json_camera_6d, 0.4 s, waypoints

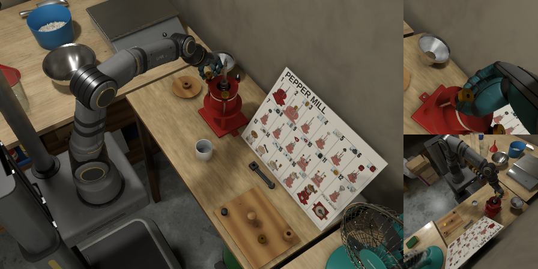R 24 -199 1351, 0 59 81, 83 -45 33, 24, tips 13 20 105, 19 56 106, 3 57 105. Base. Camera 1183, 0 -58 -81
{"arm": {"position": [0.024, -0.199, 1.351], "rotation": [-0.559, -0.673, 0.485, 0.829, -0.453, 0.328], "gripper": 0.024, "thumb": [0.013, 0.020, 0.105], "index": [0.019, 0.056, 0.106], "middle": [0.003, 0.057, 0.105]}, "base": [0.000, 0.000, 0.000]}

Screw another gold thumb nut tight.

{"arm": {"position": [0.027, -0.197, 1.349], "rotation": [-0.559, -0.673, 0.484, 0.829, -0.453, 0.327], "gripper": 0.030, "thumb": [0.013, 0.018, 0.105], "index": [0.018, 0.061, 0.106], "middle": [0.003, 0.061, 0.105]}, "base": [0.000, 0.000, 0.000]}
